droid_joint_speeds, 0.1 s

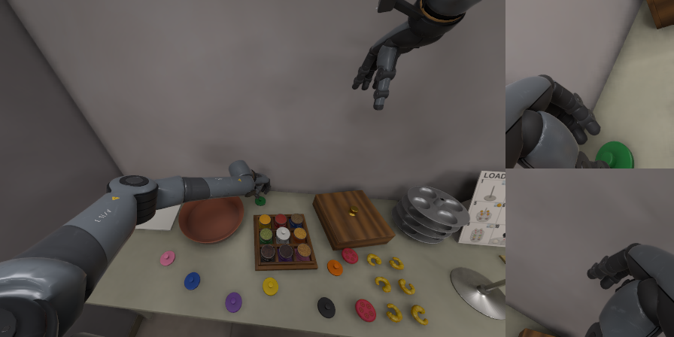R joints 85 70 -40 89 -103 96 -145, 578 -187 578, 0 0 -100, 100 0 0, 96, tips 17 -13 122, 29 106 123, 6 107 125, -18 107 121. L joints 63 33 -86 68 63 -28 24, 683 50 69, -1 -1 -100, -80 60 0, 29, tips 17 -24 123, 26 -69 125, 6 -69 125, -13 -40 67. Torso joints 813. Base. Camera 134 12 724, 73 10 -67, 14 -99 0

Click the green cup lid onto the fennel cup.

[-0.01, 0.00, 0.00, 0.00, 0.00, -0.01, 0.00, 0.00, 0.000, 0.000, 0.000, 0.000, 0.000, 0.000, 0.000, 0.000, 0.000, 0.000, 0.000, 0.000, -0.01, -0.13, -0.07, -0.24, 0.14, 0.12, -0.14, 0.70, 0.000, 0.000, 0.000, 0.000, 0.000, 0.000, 0.000, 0.000, 0.000, 0.000, 0.000, 0.000, 0.004, 0.000, 0.000, 0.00]
